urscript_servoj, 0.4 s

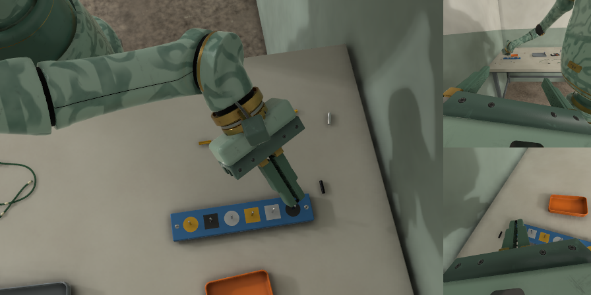R joints 16 57 -33 80 21 -80 124, 440 -637 63, 31 -77 -56, -93 -38 0, 4. L joints 9 32 -12 108 141 -90 117, 358 108 234, -7 -99 -8, -96 9 -26, 110. Torso joints 391. Camera 325 -744 658, 7 31 -95, 96 -27 -2
servoj([0.2855, 0.9941, -0.5705, 1.4002, 0.3728, -1.4033, 2.1671]) # right
rq_move(246) # right
servoj([0.1655, 0.5519, -0.2178, 1.8917, 2.4581, -1.5685, 2.0459]) # left
rq_move(0) # left
set_torso([0.391])

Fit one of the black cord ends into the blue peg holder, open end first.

servoj([0.2927, 0.9746, -0.5807, 1.3651, 0.3472, -1.3777, 2.1656]) # right
rq_move(255) # right
